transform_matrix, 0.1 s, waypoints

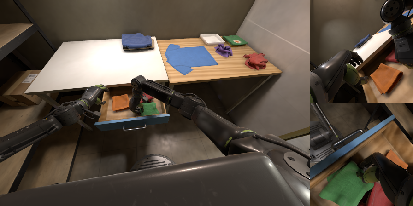R 456 34 711, 0 -38 -93, -32 88 -36, 4, tips 19 39 124, 22 59 126, 4 56 125, -13 51 122, -27 53 109. L 503 222 846, 50 -18 -85, -80 28 -53, 50, tips 15 -14 124, 21 -79 125, 4 -79 126, -13 -80 122, -28 -82 109. Base. Head -8 55. Camera 94 -8 1314, 57 -8 -82, -14 -99 0
right matrix: -0.948 -0.317 0.001 0.456 -0.294 0.879 -0.376 0.034 0.118 -0.357 -0.927 0.711; gripper: 0.004; thumb: 0.019 0.039 0.124; index: 0.022 0.059 0.126; middle: 0.004 0.056 0.125; ring: -0.013 0.051 0.122; little: -0.027 0.053 0.109
left matrix: -0.334 -0.802 0.496 0.503 -0.943 0.284 -0.175 0.222 0.000 -0.526 -0.851 0.846; gripper: 0.050; thumb: 0.015 -0.014 0.124; index: 0.021 -0.079 0.125; middle: 0.004 -0.079 0.126; ring: -0.013 -0.080 0.122; little: -0.028 -0.082 0.109
base: 0.000 0.000 0.000
head: -0.140 0.959

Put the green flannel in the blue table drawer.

right matrix: -0.948 -0.317 0.002 0.456 -0.295 0.879 -0.375 0.039 0.117 -0.356 -0.927 0.710; gripper: 0.000; thumb: 0.019 0.066 0.110; index: 0.020 0.041 0.119; middle: 0.005 0.048 0.121; ring: -0.013 0.050 0.122; little: -0.027 0.054 0.109
left matrix: -0.334 -0.803 0.493 0.503 -0.943 0.284 -0.175 0.222 0.000 -0.523 -0.852 0.846; middle: 0.004 -0.079 0.125; ring: -0.013 -0.079 0.122; little: -0.028 -0.083 0.109
base: 0.001 0.000 0.000
head: -0.134 0.958
